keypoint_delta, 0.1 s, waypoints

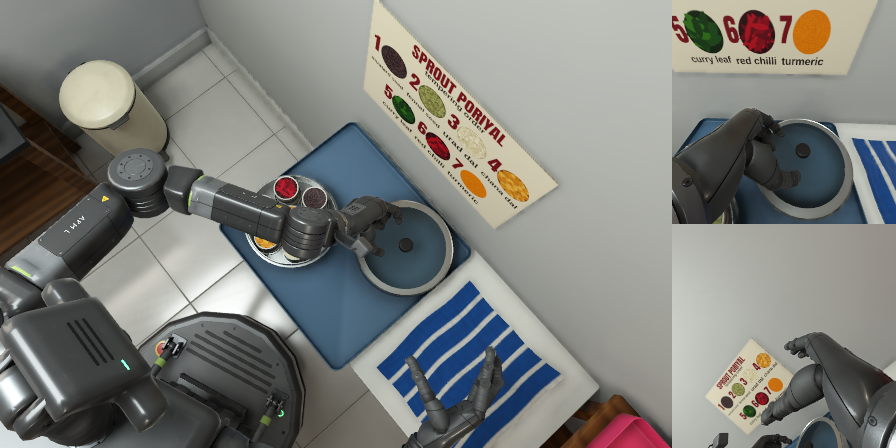R 178 764 -32, -13 -13 98, 97 -23 10, 96, tips 15 -12 123, 21 106 124, 4 106 125, -13 107 122, -28 104 102. L 112 958 202, 50 82 -29, -50 -1 -87, 39, tips 15 -9 124, 15 -84 125, 7 -43 74, -10 -40 66, -21 -39 59. Camera 1064, 1 97 23, 100 -1 0

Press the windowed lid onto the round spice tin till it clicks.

R500500500500500500499500500 L538510493494498493503498499t500500500i500500500m500500499r500500500l501500498
